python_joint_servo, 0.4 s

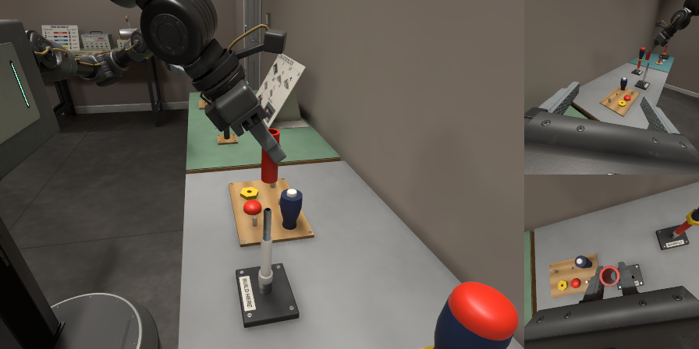R joints 124 33 -111 102 -68 -4 -24, 642 -234 1092, 57 3 -82, 5 -100 -1, 25. L joints 12 71 10 121 -40 18 -108, 508 342 1115, 61 -78 -16, -79 -59 -17, 110. Torso joints 677. Camera 564 -638 1286, 13 85 -50, 99 -14 1
right.servo_j([2.165, 0.569, -1.930, 1.781, -1.182, -0.071, -0.412])
right.gripper.move(0.025)
left.servo_j([0.217, 1.240, 0.176, 2.109, -0.702, 0.319, -1.889])
left.gripper.move(0.110)
torso.move(0.677)

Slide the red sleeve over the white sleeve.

right.servo_j([2.159, 0.668, -1.940, 1.828, -1.178, -0.092, -0.470])
right.gripper.move(0.000)
left.servo_j([0.216, 1.240, 0.176, 2.108, -0.702, 0.320, -1.889])
